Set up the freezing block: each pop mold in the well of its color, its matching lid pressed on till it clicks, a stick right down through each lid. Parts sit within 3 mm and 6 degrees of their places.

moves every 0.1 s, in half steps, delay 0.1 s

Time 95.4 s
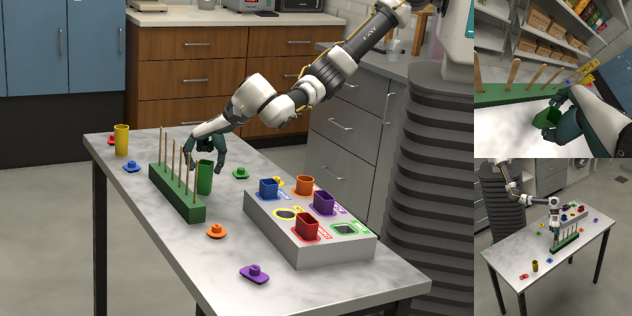C521 R491644599500600500404500527044t515518624i524577625m506577625r490540566l478539560e566599657

hold
Rt500503500i500496500m500496500
Ri500495500
Ri500495500m500495500
Rt500504500i500496500m501496500
Ri500496500m501496500
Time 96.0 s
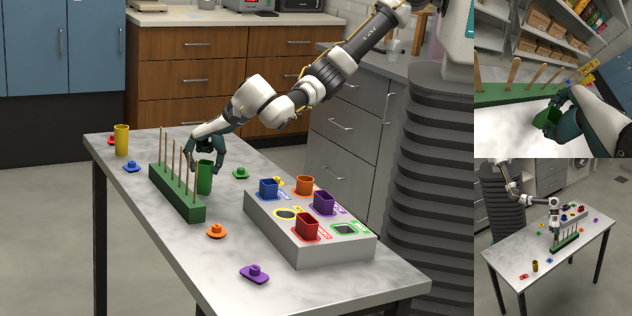C521 R491644599500600500404500527034t515522624i524571625m506571625r490540566l478539560e565599657

Rt500504500i500496500m500496500
Rt500499500i500501500m500496500
Rt500506499i499498500m500499500r500500499
Rt501513497i499495499m500497498r500500497l501501498
Rt501519495i499492498m499494497
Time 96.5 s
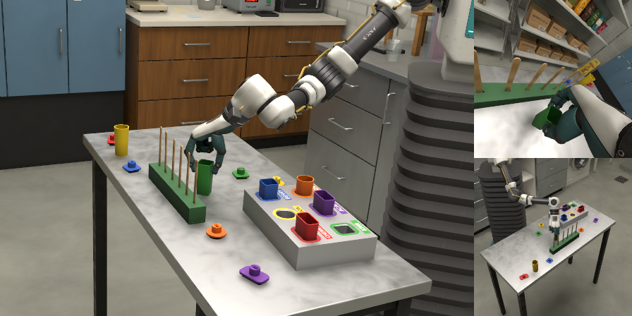C521 R491644599500600500404500527031t515524624i523569625m507570625r490540565l479539559e565599657

Rt501516496m499493497r500500497l501501497
Rt501516496i499491498m500491498r500500497
R504496501r500500497l500500498
Rm500492498r500500497l500500498
hold
